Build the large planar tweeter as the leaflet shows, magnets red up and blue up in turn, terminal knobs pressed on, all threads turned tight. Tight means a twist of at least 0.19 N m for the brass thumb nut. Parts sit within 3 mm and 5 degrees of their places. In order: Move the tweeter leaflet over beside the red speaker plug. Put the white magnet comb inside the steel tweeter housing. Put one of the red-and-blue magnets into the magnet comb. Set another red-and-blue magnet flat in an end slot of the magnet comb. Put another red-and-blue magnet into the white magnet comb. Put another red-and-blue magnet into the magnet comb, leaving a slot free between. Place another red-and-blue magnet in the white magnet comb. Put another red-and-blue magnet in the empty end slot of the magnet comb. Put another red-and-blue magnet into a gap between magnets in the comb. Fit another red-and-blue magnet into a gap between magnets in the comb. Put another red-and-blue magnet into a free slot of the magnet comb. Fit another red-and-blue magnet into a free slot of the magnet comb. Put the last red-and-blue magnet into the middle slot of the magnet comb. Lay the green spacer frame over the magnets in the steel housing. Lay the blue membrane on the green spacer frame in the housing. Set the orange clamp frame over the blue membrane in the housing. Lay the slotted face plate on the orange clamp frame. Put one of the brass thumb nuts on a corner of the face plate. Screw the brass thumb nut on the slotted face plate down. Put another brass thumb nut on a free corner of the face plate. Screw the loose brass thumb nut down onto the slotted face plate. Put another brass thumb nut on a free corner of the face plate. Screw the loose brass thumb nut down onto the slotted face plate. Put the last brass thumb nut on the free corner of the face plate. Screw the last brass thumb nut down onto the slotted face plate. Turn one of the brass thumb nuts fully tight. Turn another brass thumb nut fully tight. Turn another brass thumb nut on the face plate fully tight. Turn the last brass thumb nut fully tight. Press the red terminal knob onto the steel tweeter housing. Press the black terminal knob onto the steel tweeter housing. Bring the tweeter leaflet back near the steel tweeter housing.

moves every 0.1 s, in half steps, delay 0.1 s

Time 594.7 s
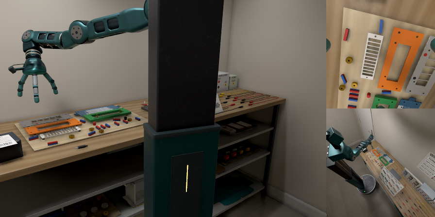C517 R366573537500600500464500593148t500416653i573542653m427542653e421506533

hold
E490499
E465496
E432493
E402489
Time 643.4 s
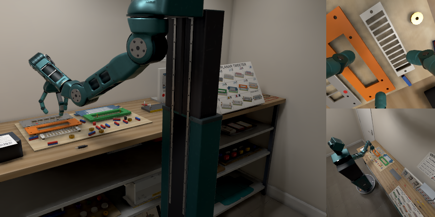C517 R380595551501600500462500408081t500451652i543525652m458524653e427563506

hold
hold
R501524493 B500500500
R502550489
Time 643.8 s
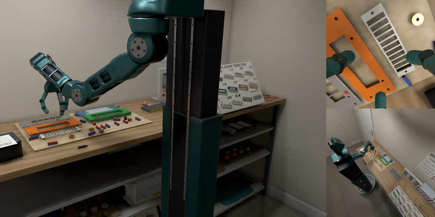C517 R380597551501600500462500408081t500451652i543525652m458524653e427564506

R504568484500498500500
R504572484
R501564487
R500552492
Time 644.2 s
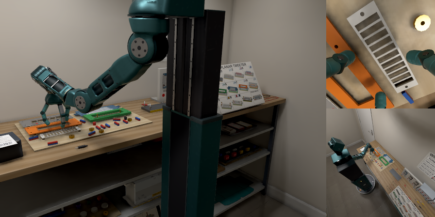C517 R381612548501600499462500407081t500451652i543525652m458524653e431570502

R501544496
R501536499
R500520500
hold
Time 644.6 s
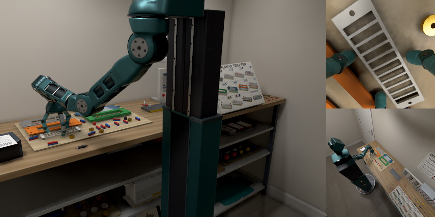C517 R381619547501600499462500407081t500451652i543525652m458524652e432572501

hold
Rt500503500i498499500m502499500
Rt500508500i493496500m507496500
Rt500512500i490494500m510494500
Rt500512500i490494500m510494500
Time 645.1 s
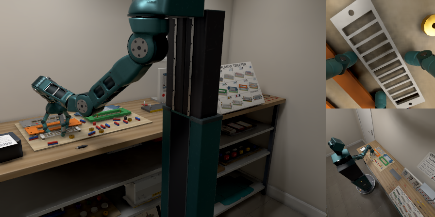C517 R381619547500600499462500407069t500458652i537522652m462522653e432572501

Rt500501500i501500500m510494500
Rt500500499i496497499m502499499
R501502499t500503499i489494497m505498498
Rt500508498i486492497m509495497
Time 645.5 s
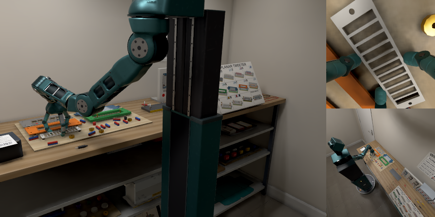C517 R381619547500600499462500407064t500461652i538522652m466520652e432572501

Rm510494497
hold
Rm507496498
hold
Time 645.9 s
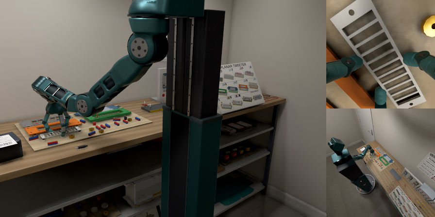C517 R381619547501600499462500407061t500463651i538522652m469518651e432572501

hold
R500472500
R497444497500496500500
R488428486500480500500
R479428472500462500500
